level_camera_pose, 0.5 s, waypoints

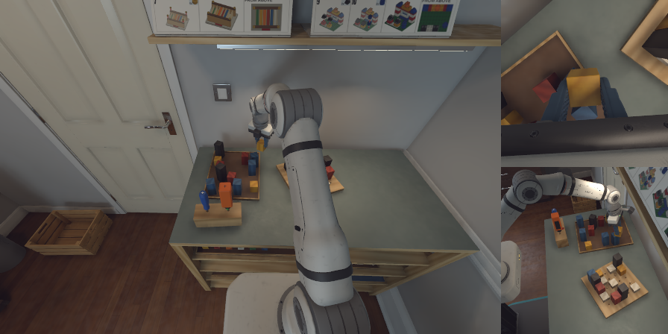R 56 594 733, 9 98 15, 85 1 -53, 36. Base. Camera 755, 0 72 69, 100 0 0
R514649433509598515585501447036 B500500500

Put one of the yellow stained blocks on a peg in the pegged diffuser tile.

R560637417516599506540500408028
